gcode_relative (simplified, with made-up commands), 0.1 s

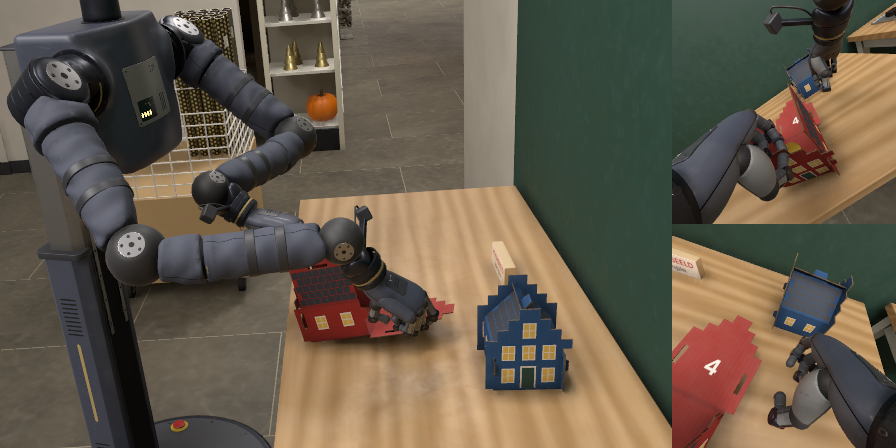R 642 -181 879, -16 28 -95, 99 10 -14, 23, tips 16 20 107, 17 73 108, 6 43 74, -10 40 66, -22 39 59. L 428 -91 927, 32 -8 -94, -94 -17 -31, 0, tips 17 -41 106, 19 -53 108, 7 -45 63, -10 -43 56, -22 -42 51. Base. Camera 894 -1263 1555, -29 87 -39, 96 28 -7

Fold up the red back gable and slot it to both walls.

T1 G91 G1 X9.9 Y7.6 Z-7.4 A-1.7 B0.6 C0.1 S22.9
T2 G91 G1 X-0.7 Y0.7 Z0.2 A0.0 B-0.5 C-0.1 S0.4
